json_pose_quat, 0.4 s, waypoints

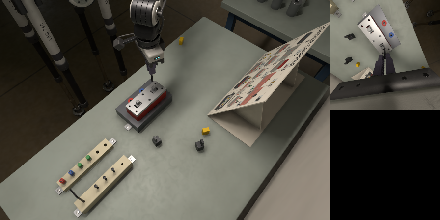R 626 -42 196, 0 -1 -100, -93 36 0, 8. Base. Camera 1019 -389 823, -35 36 -87, 74 67 -2
{"arm": {"position": [0.626, -0.042, 0.196], "rotation": [0.001, 0.564, -0.826, 0.003], "gripper": 0.008}, "base": [0.000, 0.000, 0.000]}

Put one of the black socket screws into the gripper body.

{"arm": {"position": [0.618, -0.023, 0.180], "rotation": [0.002, 0.597, -0.802, 0.000], "gripper": 0.000}}
